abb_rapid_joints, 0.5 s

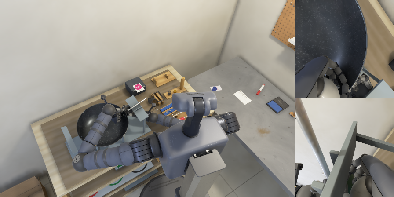R joints 27 -2 -53 60 164 -36 -34, 495 211 177, -27 87 42, 95 31 -4, 0, tips 17 36 107, 20 53 107, 7 45 63, -10 43 56, -22 42 51. L joints 29 61 -35 120 66 -74 143, 490 214 179, 32 -80 -51, -13 -56 81, 0, tips 18 -36 106, 19 -52 106, 6 -44 67, -10 -41 60, -22 -41 54. Torso joints 729. Base. Camera -417 386 1478, 58 -22 -78, -33 -94 2
T_ROB_R: MoveAbsJ [27.3,-2.2,-53.0,59.6,163.7,-36.0,-34.1], vmax, fine, tool0;
T_ROB_R: g_MoveTo 0.0;
T_ROB_R: Set_thumb [17.5,35.8,106.5];
T_ROB_R: Set_index [19.6,53.2,107.3];
T_ROB_R: Set_middle [6.7,45.3,63.0];
T_ROB_R: Set_ring [-10.3,43.2,55.8];
T_ROB_R: Set_little [-21.9,42.0,51.2];
T_ROB_L: MoveAbsJ [29.2,60.7,-34.8,120.5,66.0,-74.2,142.6], vmax, fine, tool0;
T_ROB_L: g_MoveTo 0.0;
T_ROB_L: Set_thumb [18.3,-36.0,106.2];
T_ROB_L: Set_index [19.3,-51.9,106.2];
T_ROB_L: Set_middle [6.4,-44.0,67.0];
T_ROB_L: Set_ring [-10.3,-40.9,59.9];
T_ROB_L: Set_little [-21.7,-40.6,54.4];
Set_torso [729.3];
Set_base [0.0,0.0,0.0];

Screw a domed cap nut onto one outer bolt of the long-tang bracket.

T_ROB_R: MoveAbsJ [27.4,-2.2,-53.0,59.8,163.7,-35.7,-34.0], vmax, fine, tool0;
T_ROB_R: g_MoveTo 0.3;
T_ROB_R: Set_thumb [20.2,41.8,103.5];
T_ROB_R: Set_index [19.6,50.2,106.3];
T_ROB_R: Set_middle [6.7,44.8,63.1];
T_ROB_R: Set_ring [-10.4,43.5,55.4];
T_ROB_R: Set_little [-21.4,41.7,51.8];
T_ROB_L: MoveAbsJ [12.4,68.8,-33.9,127.5,33.5,-42.0,128.6], vmax, fine, tool0;
T_ROB_L: Set_thumb [17.8,-40.1,104.0];
T_ROB_L: Set_index [19.4,-49.7,106.0];
T_ROB_L: Set_middle [6.4,-44.2,66.9];
T_ROB_L: Set_ring [-10.4,-41.1,59.6];
T_ROB_L: Set_little [-21.3,-40.6,54.4];
